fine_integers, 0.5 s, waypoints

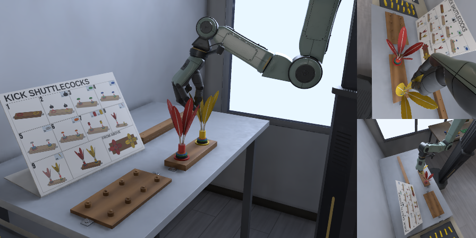R 347 286 1007, -7 -29 -95, 24 92 -30, 0, tips 19 47 148, 27 61 150, 9 63 149, -13 52 67. Base. Camera -632 945 1344, 81 -49 -31, -52 -85 1
34661,28554,100730,-3831,-30505,4721,0,1915,4736,14778,2717,6143,14987,901,6251,14915,-1333,5225,6714,0,0,0

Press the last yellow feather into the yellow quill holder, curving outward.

34522,28001,98987,-3809,-30544,4695,0,2348,7635,13478,2605,4537,14263,701,4947,14205,-1331,5229,6706,-3,-3,1
